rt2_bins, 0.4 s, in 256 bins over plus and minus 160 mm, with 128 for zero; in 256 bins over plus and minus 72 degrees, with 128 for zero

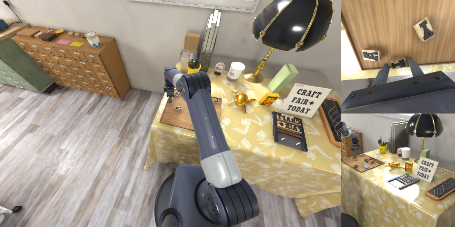R 604 334 36, 1 1 -100, -98 -19 -1, 54. Base. Camera 10 174 751, 54 15 -83, 26 -96 0

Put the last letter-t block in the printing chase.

0 128 128 126 128 128 128 174 128 128 128
